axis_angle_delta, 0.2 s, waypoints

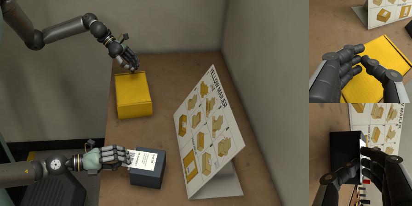R 591 -204 75, 96 23 -14, 13 4 99, 0, tips 0 -7 145, 23 8 146, 0 7 147, -23 7 147. L 582 265 147, 69 -45 -56, -45 -88 16, 0, tips 0 9 145, 23 -2 146, 0 -6 147, -23 -2 146. Base. Camera 741 -887 942, -4 75 -66, 100 4 -2

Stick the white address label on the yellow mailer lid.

right position: -1.0 0.0 2.0; rotation: -0.16 0.98 0.14 0.1; thumb: 0.0 1.2 -0.6; index: 0.0 -0.5 -0.2; middle: 0.0 -0.8 -0.3; ring: 0.0 -0.6 -0.3
left position: -0.1 0.0 0.0; rotation: 0.99 -0.16 -0.04 0.1; thumb: 0.0 -0.3 -0.1; index: 0.0 0.1 -0.1; middle: 0.0 0.3 -0.2; ring: 0.0 0.1 -0.1
base: 0.0 0.0 0.0
